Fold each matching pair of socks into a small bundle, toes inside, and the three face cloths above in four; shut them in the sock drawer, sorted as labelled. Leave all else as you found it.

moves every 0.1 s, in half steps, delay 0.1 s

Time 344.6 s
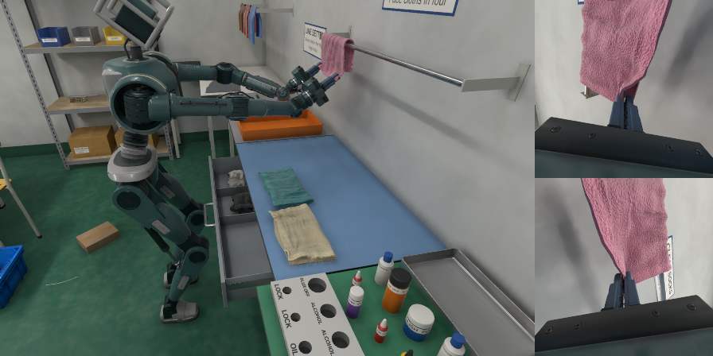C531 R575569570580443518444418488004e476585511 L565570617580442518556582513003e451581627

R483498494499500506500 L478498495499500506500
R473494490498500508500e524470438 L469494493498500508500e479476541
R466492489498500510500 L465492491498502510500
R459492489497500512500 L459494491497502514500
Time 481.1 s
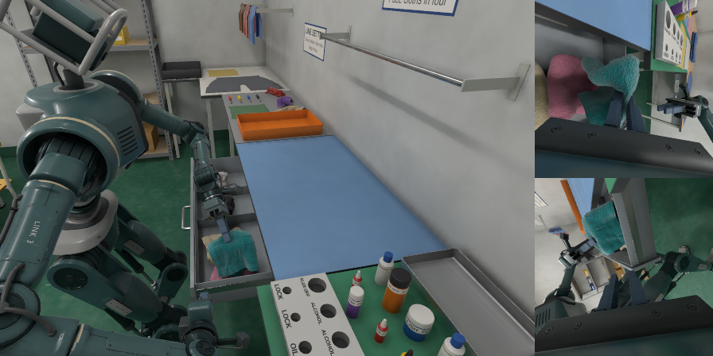C531 R466657372486542590506591459019e410596315 L474659423539564434490431428010e431618531

R504470493490498498500e491480494 L503476507509498479500
R501482496e490494498 L501488504505498489500
hold
R500500500500500500500 L500500500
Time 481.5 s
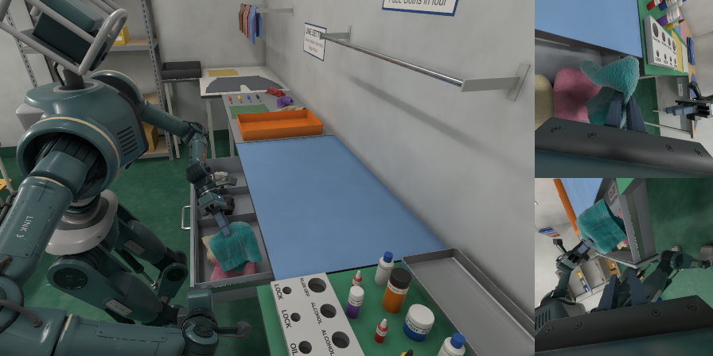C531 R466651371485547587508588453019e408591313 L474655424548562438483437424010e431619531

hold
hold
L500500500502502498500
hold
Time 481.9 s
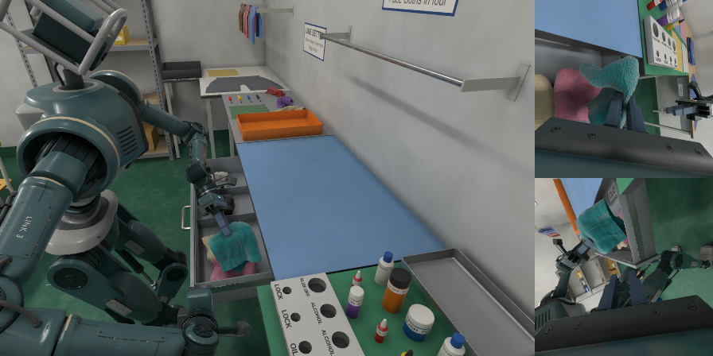C531 R466651371485547587508588453019e408591313 L474655424548562438483437424010e431619531

hold
hold
hold
hold
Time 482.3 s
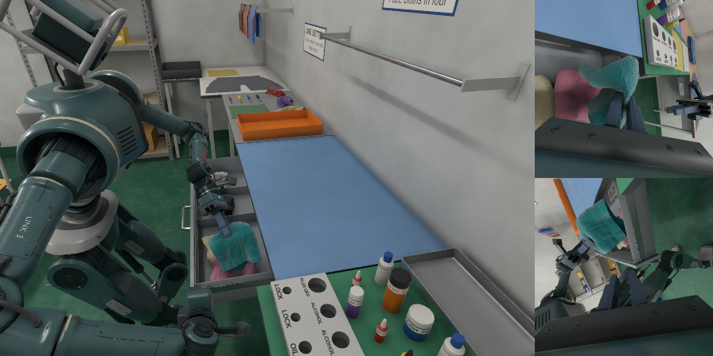C531 R466651371485547587508588453019e408591313 L474655424548563438483438424010e431619531

hold
hold
hold
hold
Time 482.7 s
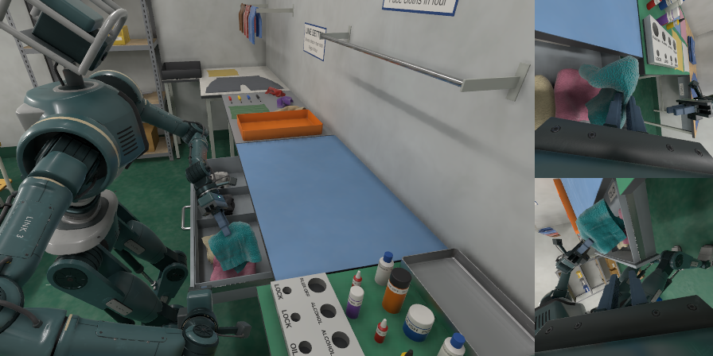C531 R466651371485547587508588453019e408591313 L474655424548563438483438424010e431619531

hold
hold
hold
hold
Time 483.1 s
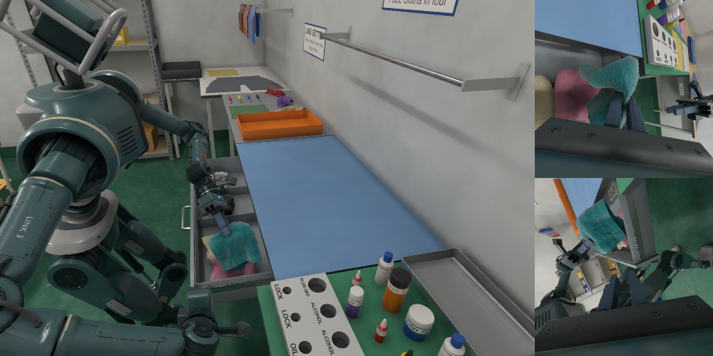C531 R466651371485547587508588453019e408591313 L474655424548563438483438424010e431619531

hold
L500502500500500500500
L502504500497500503500
L502508500494500507500
L504514501493502513500
L503518503492504517500
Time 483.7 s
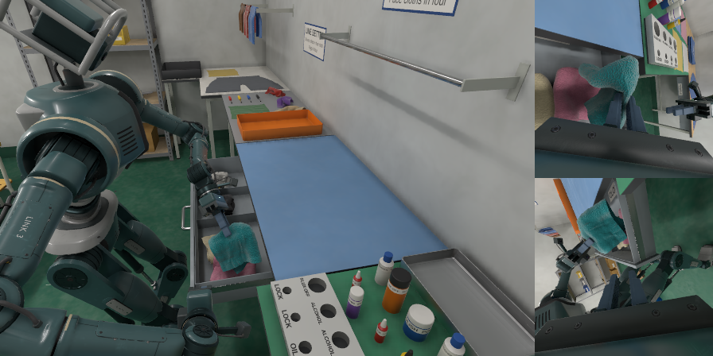C531 R466651371485547587508588453019e408591313 L474656424546562437485436425010e431619531

L503518503490504518500
L503520503487502520500e508484508
L503522503487502524500e512478509
L503522505484502525500e515474507
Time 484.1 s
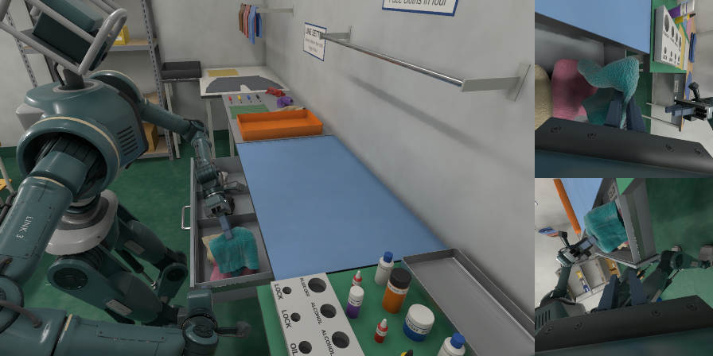C531 R466651371485547587508588453019e408591313 L475660424536563432492429430010e432617533

L501522506484502525500e513474507
L500524510487502524500e513476505
L498524516492500519500
L495524523497500514500
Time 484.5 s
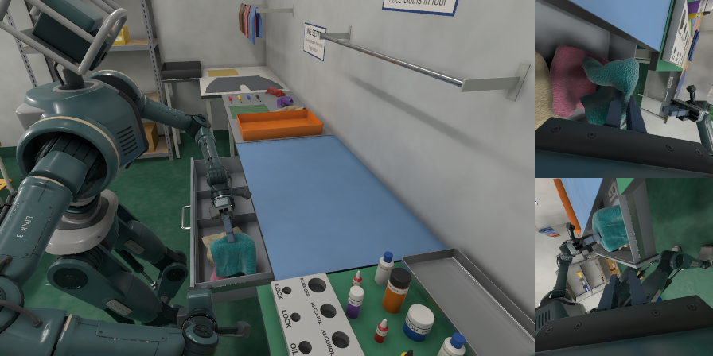C531 R466651371485547587508588453019e408591313 L475665426524561425504422437010e435611534

L491522531498500510500
L490520537498500508500
L489520541500500508500
L489518541500500508500e488490526
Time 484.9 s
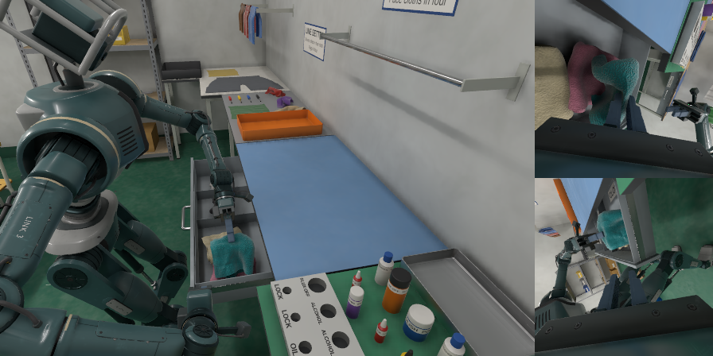C531 R466651371485547587508588453019e408591313 L474670432520562424510421439010e434609538

L489518541501498506500e486492526
L487516538501498504500
L488514536501498504500
L490514537502496502500
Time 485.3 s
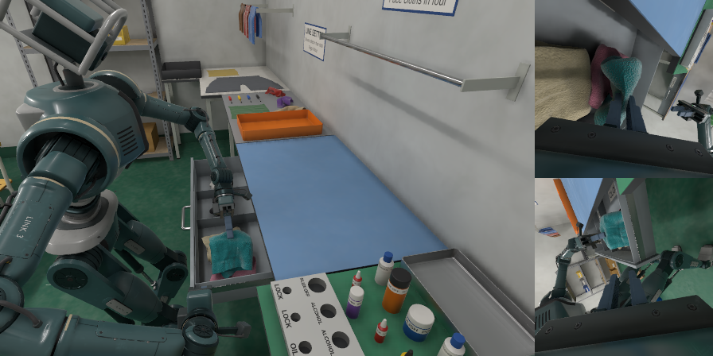C531 R466651371485547587508588453019e408591313 L472673440518563424514422438010e431608543

L490514537502496500500
L490514537502496500500
L490512537502496502500
L490512537503496503500
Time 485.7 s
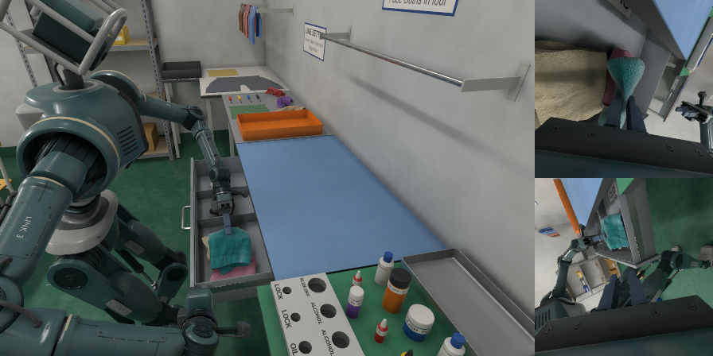C531 R466651371485547587508588453019e408591313 L470676448519564426516423438010e426608548

L489512539503496503500
L487514538502494500500
L489512539502494500500e481492522
L490512537502494500500e483490521
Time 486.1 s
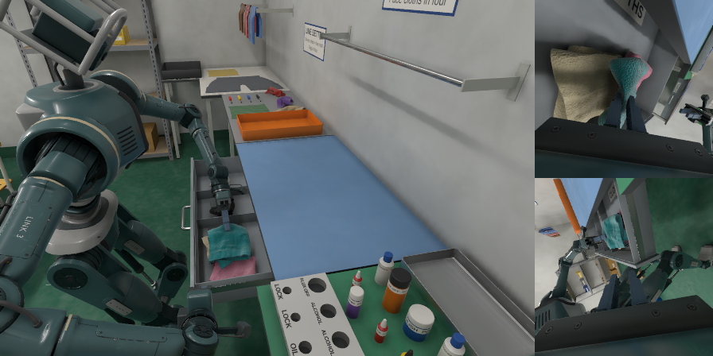C531 R467652371485547587508588453019e408591313 L467679456521566427518424437010e422608553

L492510535502494500500
L489512532502494502500
L491510529502496502500
L494510525
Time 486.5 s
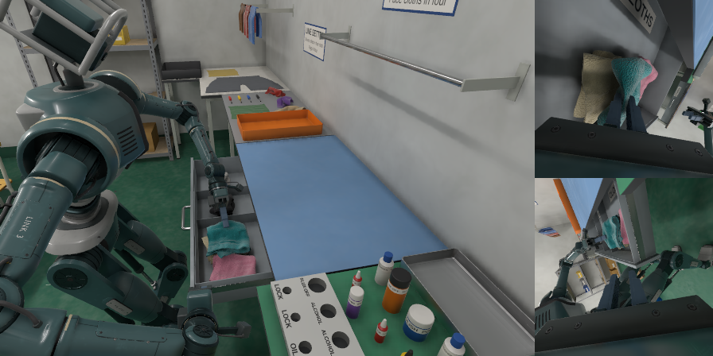C531 R466651371485547587508588453019e408591313 L465681463523567429521425437010e418606557

L497510522502498500500
L496508520
L496508516502498500500
L497506514502498502500
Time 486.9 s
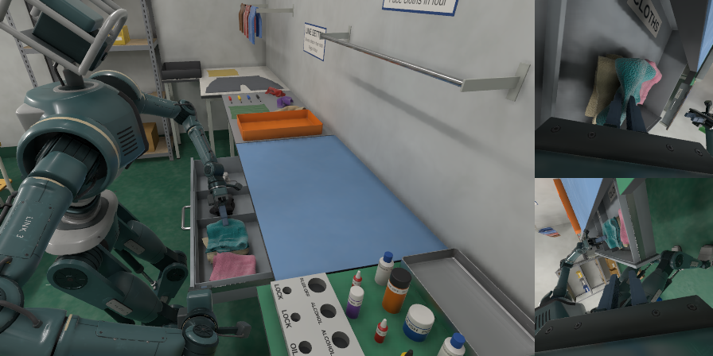C531 R466651371485547587508588453019e408591313 L464683468524567430522426436010e415606559

L498504508
hold
hold
hold
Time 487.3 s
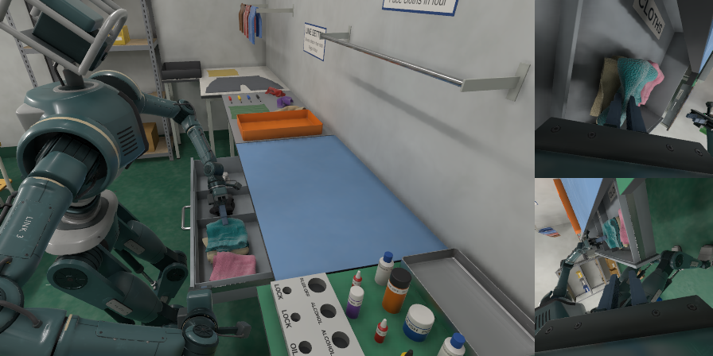C531 R466651371485547587508588453019e408591313 L464684470524568431523427436010e414606560

hold
L500500500500500500513
hold
hold
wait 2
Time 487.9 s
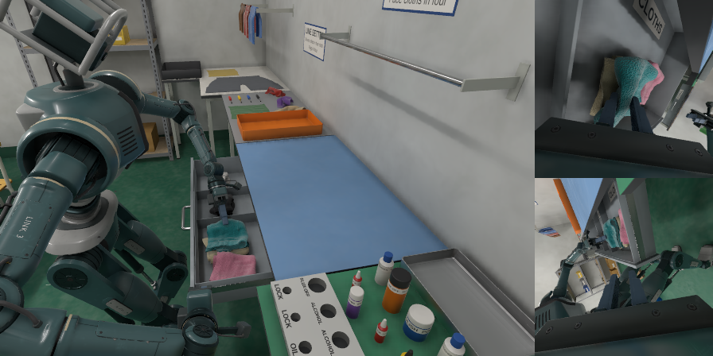C531 R466651371485547587508588453019e408591313 L464684470524568431523427436023e414606560

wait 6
Re493512503
Re486530507
R500500500500500500537e484534509 L500500500500500500497
R499498504498496498500e493518505
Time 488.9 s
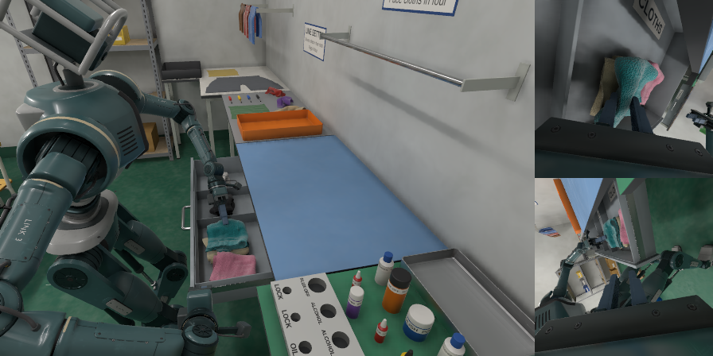C531 R467651371485547587508588453022e406596314 L464684470524568431523427436020e414606560

R500494510495492495500 L500500500500500500497
R501492515492488492500
R502492517490486492500 L500500500500500500497
R501490521490484490500
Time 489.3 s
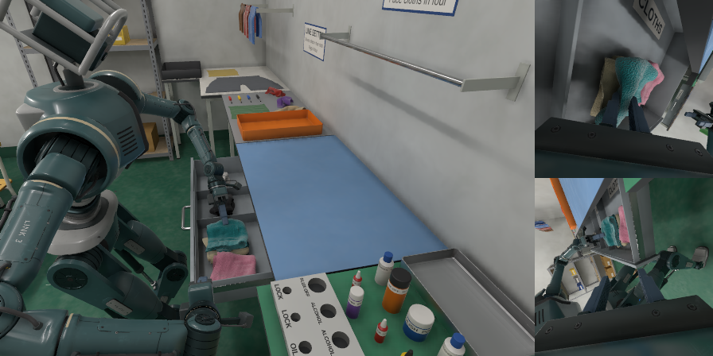C531 R466650373482552584514586450054e407595314 L464684470524568431523427436015e414606560

R503490523489482487500 L500500500500500500497
R502490527487480485500
R503490531485478484500 L500500500500500500497
R502492537484476482500
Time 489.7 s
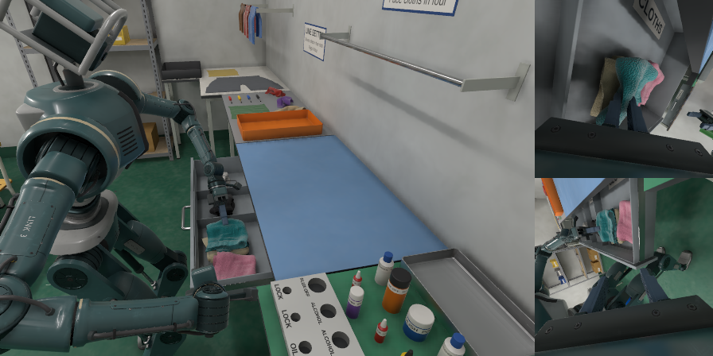C531 R467648378477561576529579446056e411591314 L464684470524568431523427436011e414606560

R501492541484474482500e541466501 L500500500500500500497
R499494541484474482500e533498507
R501494541482474482500
R500496545482472482500
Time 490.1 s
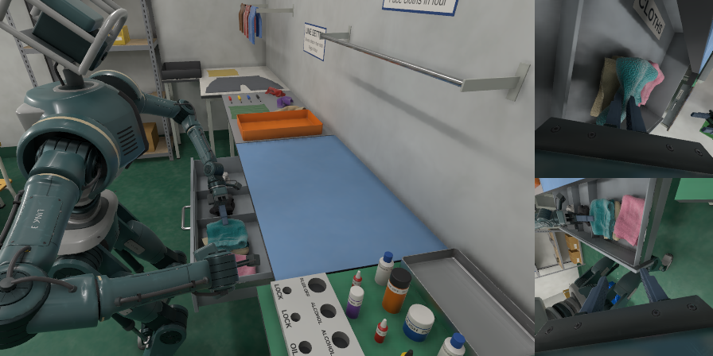C531 R467647386473573563549567444056e419586314 L464684470524568431523427436010e414606560

R502496548482472480500
R502498548484474480500
R500498547484474480500
R499500549484472482500
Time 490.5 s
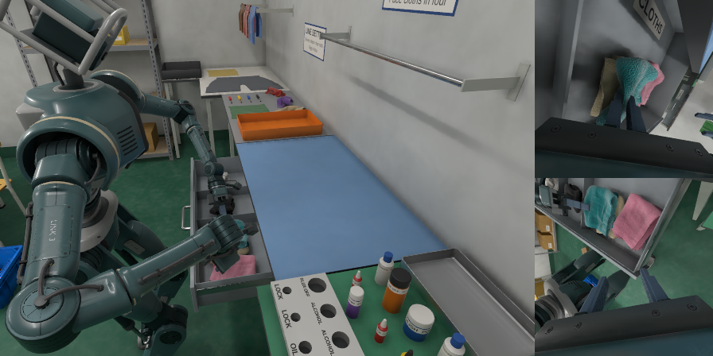C531 R467647396473584547568551447056e424598319 L464684470524568431523427436010e414606560

R499500549485472482500e548544542
R499504551487470483500e548538542
R497508551490468481500e545540547
R496514554492468482500 L500500502
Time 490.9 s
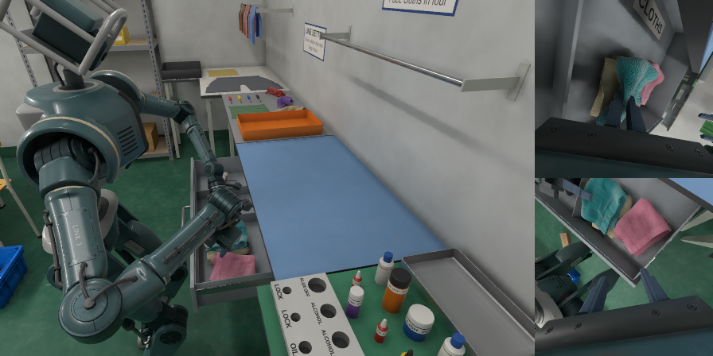C531 R466647406476592533584536459056e434608327 L464684470524568431523427436010e414606560

R496518554493468484500
R496524556493468484500 L500500502
R495530558491468484500 L499500504
R493534558491468484500
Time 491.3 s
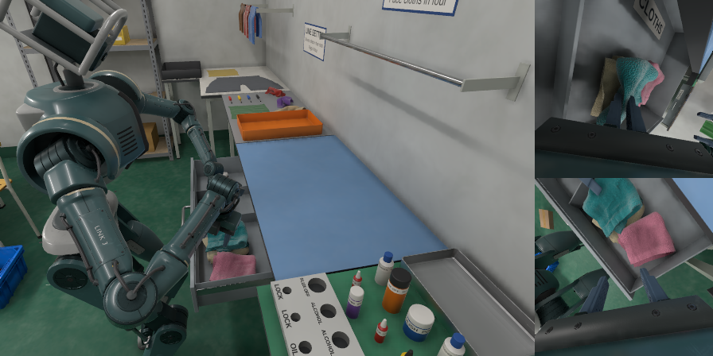C531 R466651417481596522595523478056e442617339 L464684470524568431523427436010e414606560

R493536558491468484500 L499500504
R493538558493468484500 L499500504
R494538556493470484500 L499500504
R494536552493474486500 L499500504
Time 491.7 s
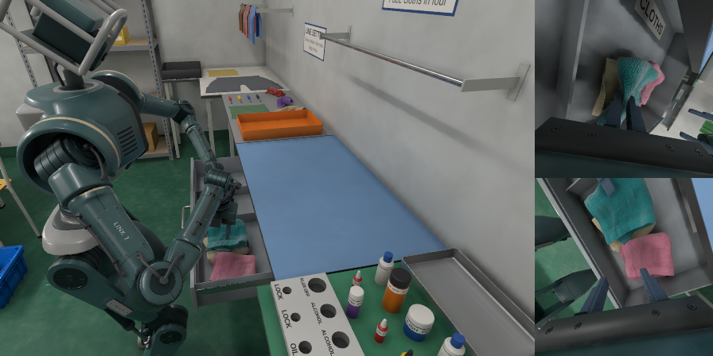C531 R464660431490599512599510502056e449624355 L463684471524568431523427436010e413606560

R496532546494478488500 L499500504
R495528540496480489500
R494526536496482491500 L500498502
R495522530495486493500 L500498502
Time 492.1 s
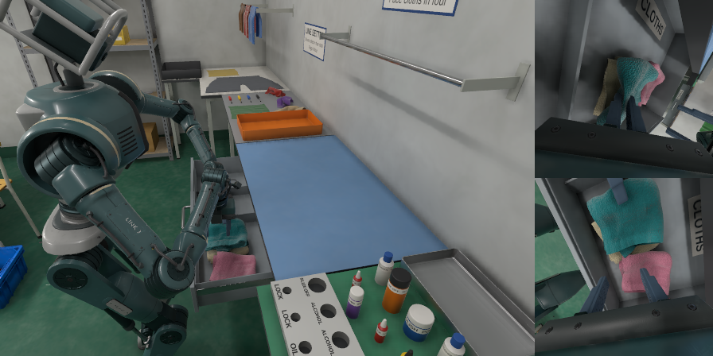C531 R463666439496600507599503515056e451626362 L463684471524568431523427436010e413606561

R499518524497490493500 L500500502
R499510514499494496500
hold
hold
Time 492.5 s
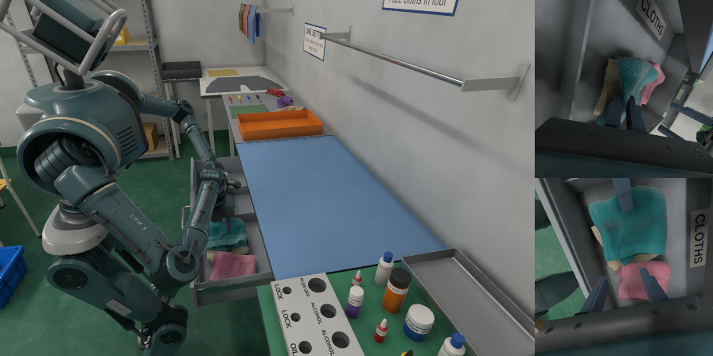C531 R463669443499600505598500522056e453628368 L463684472524568431523427436010e412606561

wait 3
R502506500
R503514503
R505522507
R506528510
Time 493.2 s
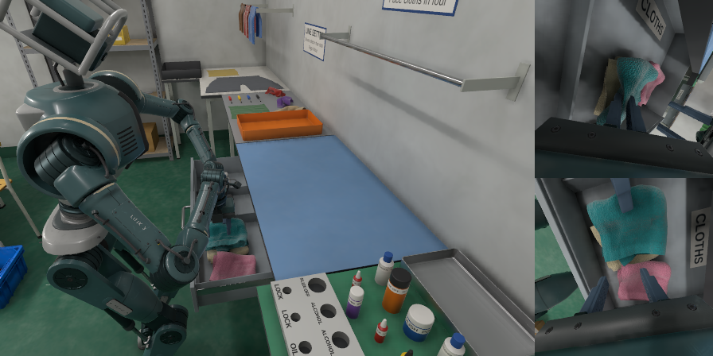C531 R463670443499600505598500522056e452628368 L463684472524568431523427436010e412606561

R506532508
R505534505
R503534505502500500500
R503536505
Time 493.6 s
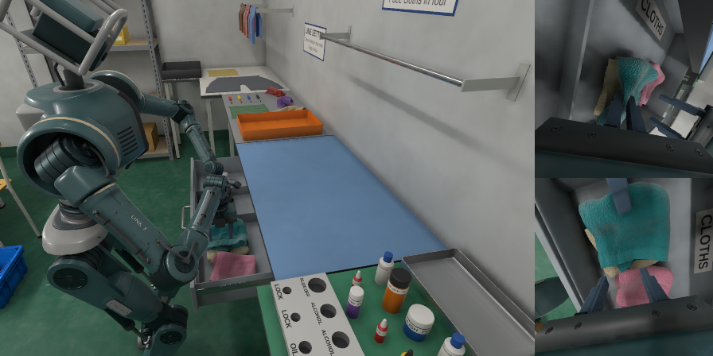C531 R465677445499600505598500522056e451629369 L463684472524568431523427436010e412606561

R502536502
R500534502
R500532500
R500532500
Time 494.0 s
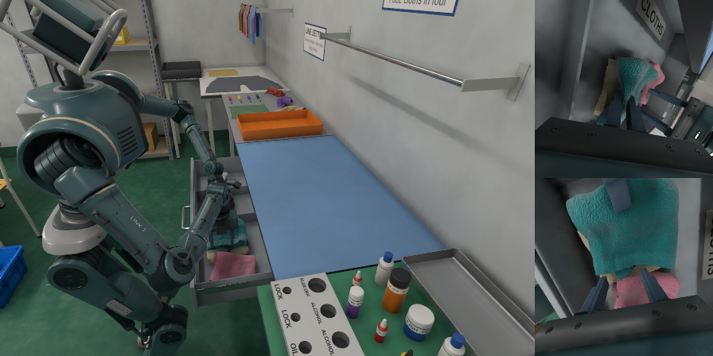C531 R465684446498600505598500522056e450631369 L463684472524568431523427436010e412606561

R498526500
R498518502
R500510502
hold
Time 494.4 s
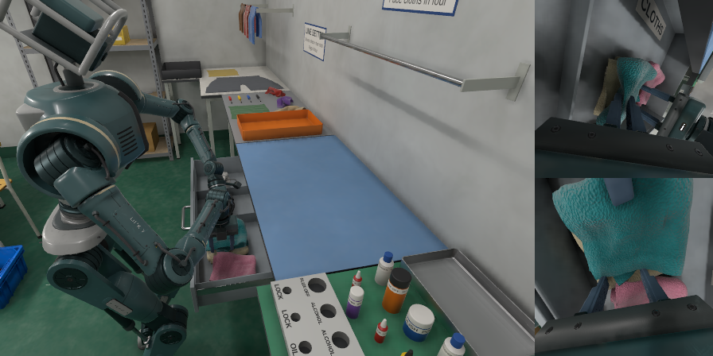C531 R465689446499600506598500522056e448632370 L463684472524568431523427436010e412606561

hold
hold
R500502498
R500506498
R500510500498500500500
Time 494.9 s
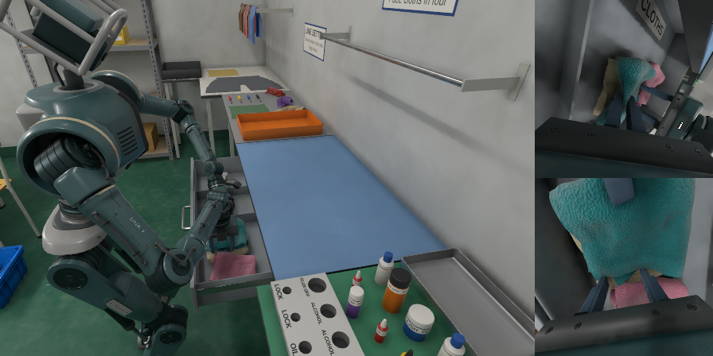C531 R465690446499600506598500522056e448633370 L463684472524568431523427436010e412606561

R500510500
hold
hold
hold
R500502500500500500497
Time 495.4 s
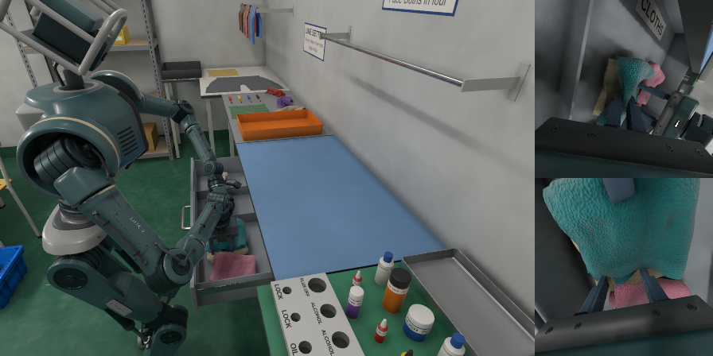C531 R465691446499600505598500522056e448633370 L463684472524568431523427436010e412606561

hold
R500502500500500500497
hold
R500500500500500500497
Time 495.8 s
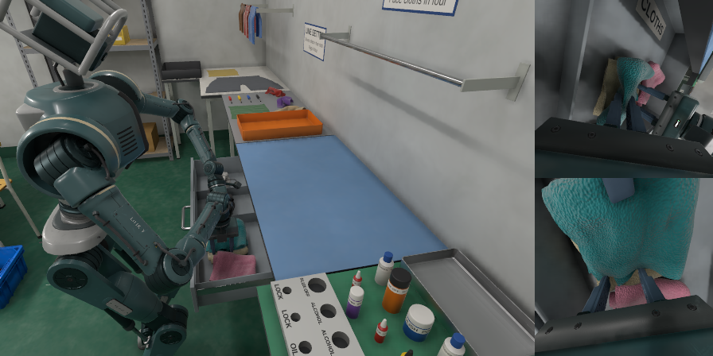C531 R465692446499600505598500522050e448633370 L463684472524568431523427436010e412606561

hold
R500500500500500500497
hold
R500500500500500500497
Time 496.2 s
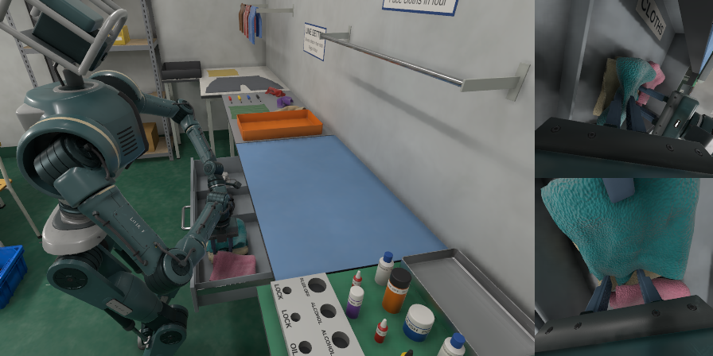C531 R465692446499600505598500522044e448633370 L463684472524568431523427436010e412606561

hold
R500500500500500500497
hold
R502502500500500500497
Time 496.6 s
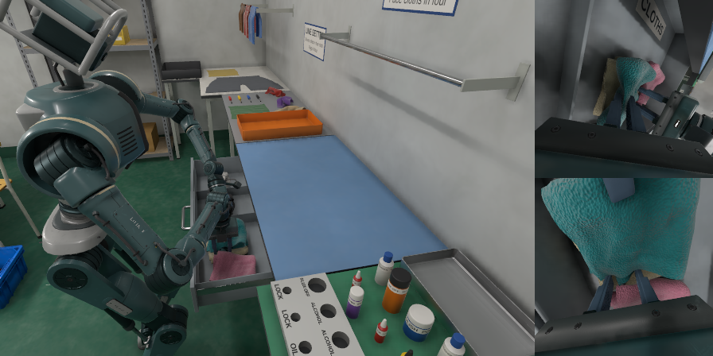C531 R465691446499600505598500522038e448633370 L463684472524568431523427436010e412606561

hold
R500500500500500500497
hold
R500500500500500500497
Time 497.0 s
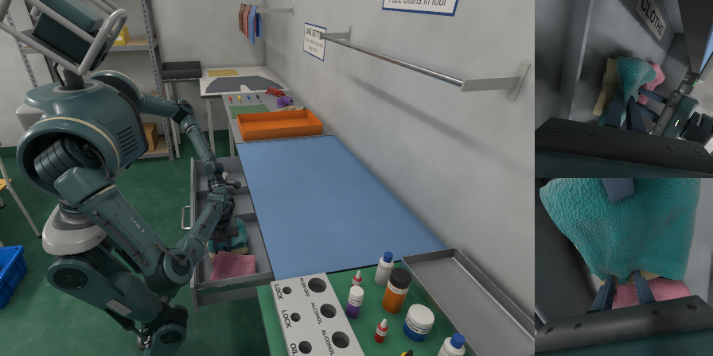C531 R465692446499600505598500522032e448633370 L463684472524568431523427436010e412606561

hold
R500500500500500500497
hold
R500500500500500500497
